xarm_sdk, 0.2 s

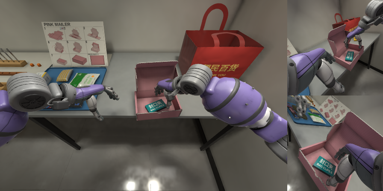R 512 -89 859, 1 0 -100, 89 45 1, 74, tips 15 2 125, 21 91 126, 4 91 125, -13 92 122. L 429 136 911, -6 -35 -94, -91 41 -9, 85, tips 15 3 124, 21 -97 126, 4 -97 125, -13 -97 122. Base. Head 0 49. Camera 178 0 1265, 66 0 -75, 0 -100 0
right.set_servo_cartesian([512.2, -89.3, 858.7, 179.5, -0.1, 116.5])
right.set_gripper_position(656)
right.move_thumb(14.8, 2.2, 124.7)
right.move_index(20.9, 91.1, 125.5)
right.move_middle(3.6, 91.3, 125.2)
right.move_ring(-12.5, 91.5, 122.0)
left.set_servo_cartesian([429.3, 135.6, 910.9, -174.5, -20.1, -115.9])
left.set_gripper_position(753)
left.move_thumb(15.0, 3.1, 124.1)
left.move_index(21.0, -97.0, 125.5)
left.move_middle(3.7, -96.9, 125.3)
left.move_ring(-12.9, -96.8, 121.5)
base.move(0.0, 0.0, 0.0)
head.move(-0.1, 48.7)

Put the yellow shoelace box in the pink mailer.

right.set_servo_cartesian([488.8, -134.6, 866.7, 180.1, -0.2, 117.2])
right.set_gripper_position(659)
right.move_thumb(14.8, 2.0, 124.6)
right.move_index(20.9, 90.9, 125.5)
right.move_middle(3.7, 91.9, 125.1)
right.move_ring(-12.5, 91.7, 122.0)
left.set_servo_cartesian([429.2, 135.4, 911.2, -174.5, -20.0, -115.9])
left.set_gripper_position(754)
left.move_thumb(15.1, 3.4, 124.0)
left.move_middle(4.3, -96.6, 125.5)
left.move_ring(-12.8, -96.9, 121.5)
